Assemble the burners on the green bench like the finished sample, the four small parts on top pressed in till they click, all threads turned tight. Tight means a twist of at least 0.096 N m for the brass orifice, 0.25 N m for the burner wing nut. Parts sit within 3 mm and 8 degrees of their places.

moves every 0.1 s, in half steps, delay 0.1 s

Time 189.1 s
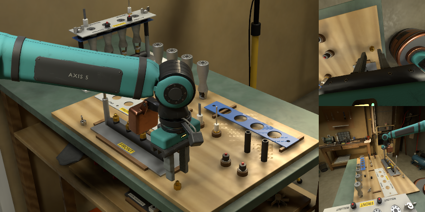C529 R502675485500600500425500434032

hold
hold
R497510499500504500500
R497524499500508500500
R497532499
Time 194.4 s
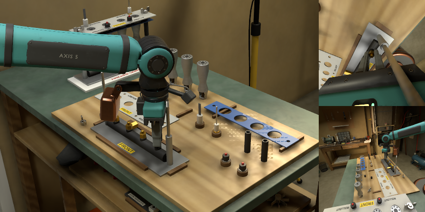C529 R491673517500600500488500401015

R498498501
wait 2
R498498501500546500500
R498498501499594498500
R497498499499628498500
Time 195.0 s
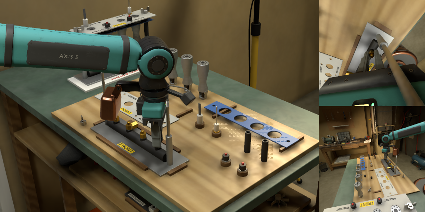C529 R491673517499600500475500403015

R497498499500634500500
R497498499502634499500
R497498499502620499500
R497498499502544499500
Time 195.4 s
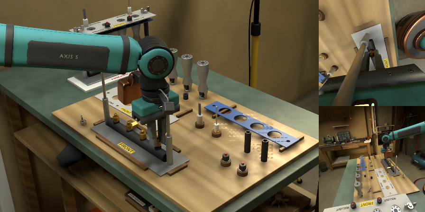C529 R491673517500600500412500452015

R497498499500454500510
R498498501500388500509
R498498501500366500500
R498498501500364500500
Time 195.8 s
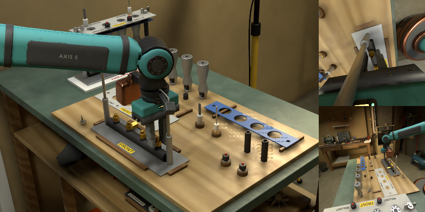C529 R491673517500600500426500432024

R497498499500380500500
R497496499500458500500
R498496501500546500486
R500496500500612500500
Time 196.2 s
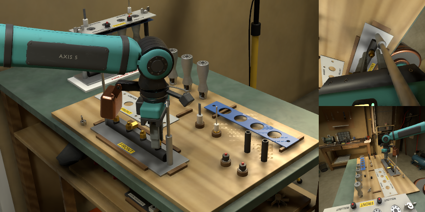C529 R491673517500600500476500403024

R498498501500632500500
R498498501500636500500
R497498499499620498494
R497498499499544498500
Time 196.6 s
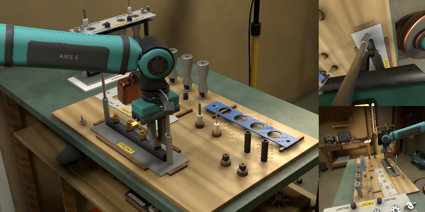C529 R491673517499600500412500453015

R497498499500454500510
R497498499500388500509
R500498500500368500500
R500496500500364500500
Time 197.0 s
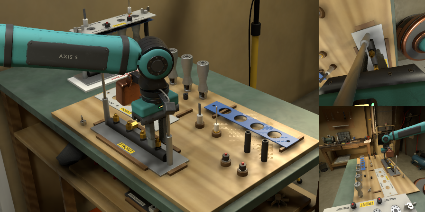C529 R491674517500600500420500440025

R498496501500380500500
R497498499500456500500
R497498499500546500486
R497498499500612500500
